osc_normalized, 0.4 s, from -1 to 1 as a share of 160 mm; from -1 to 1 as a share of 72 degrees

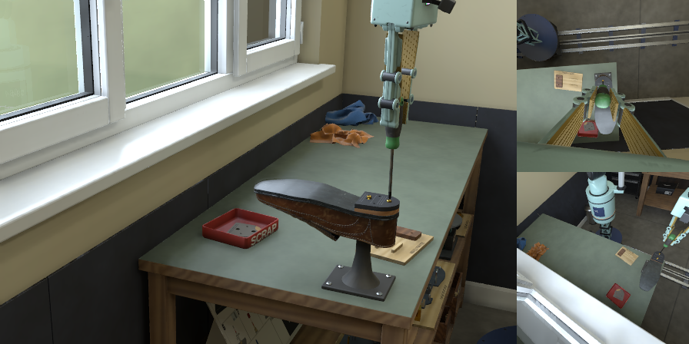R 594 600 1149, 1 0 -100, 46 89 0, 31. Base. Camera 691 1876 1429, 12 -94 -31, -99 -13 2

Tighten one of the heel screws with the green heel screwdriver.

[0.002, 0.014, 0.000, -0.001, 0.000, 0.485, 1.00, 0.000, 0.000, 0.000]
